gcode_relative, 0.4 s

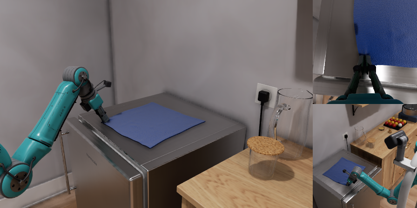R 850 216 11, 47 6 -88, 13 -99 0, 3. Camera 397 -729 482, 57 74 -37, 79 -61 0

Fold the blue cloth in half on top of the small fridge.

G91 G1 X2.3 Y-36.6 Z41.1 A1.8 B-2.4 C0.4 S0.4
